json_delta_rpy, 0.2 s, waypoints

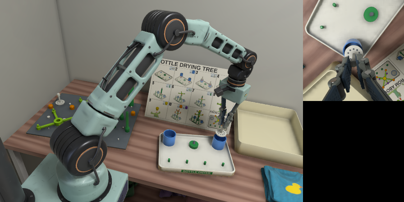R 473 -383 150, -1 0 -100, 48 88 -1, 12. Base. Camera -325 -262 747, 80 19 -57, 27 -96 5

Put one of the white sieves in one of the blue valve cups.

{"arm": {"position": {"x": -2.5, "y": -1.4, "z": -13.0}, "grip": 0.00}, "base": {"forward": -0.1, "left": -0.2, "turn_left": 0.0}}
